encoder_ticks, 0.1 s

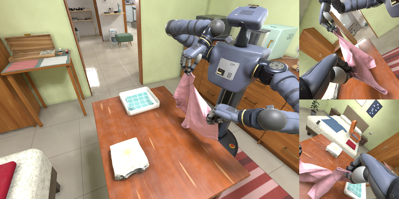R joints 123 16 -86 100 80 -101 91, 497 -2 360, 10 -3 -99, 98 -19 11, 0, tips 15 40 125, 22 51 126, 4 47 126, -12 47 122, -28 49 109. L joints 72 57 -58 89 129 -74 -63, 526 199 209, 6 -38 -92, 1 93 -38, 0, tips 14 -42 124, 22 -52 126, 3 -45 125, -13 -47 122, -27 -49 109. Torso joints 572. Base. Camera 1035 407 679, -47 -65 -60, -81 59 0
3445,2233,1072,3186,2960,902,3084,0,15,40,125,22,51,126,4,47,126,-12,47,122,-28,49,109,2862,2695,1393,3065,3521,1207,1331,0,14,-42,124,22,-52,126,3,-45,125,-13,-47,122,-27,-49,109,572,0,0,2048

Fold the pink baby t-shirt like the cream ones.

3417,2245,1047,3175,2919,936,3066,1,20,76,104,19,28,114,5,37,120,-12,47,122,-28,49,109,2873,2672,1359,3028,3519,1226,1304,0,20,-78,104,19,-29,115,6,-37,119,-13,-47,122,-27,-49,109,572,0,0,2048
